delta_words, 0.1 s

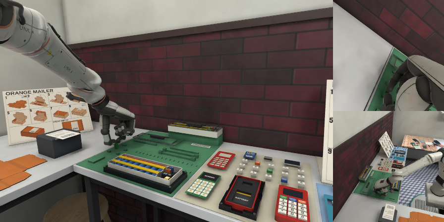R -206 289 787, 0 100 0, 55 0 84, 0, tips 24 52 155, 26 79 157, 9 62 98, -14 57 88, -30 57 79. Base. Camera 309, -1 20 98, 100 3 0

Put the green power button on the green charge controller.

R right 0t501503499i501497499m500500496r500501496l500501497
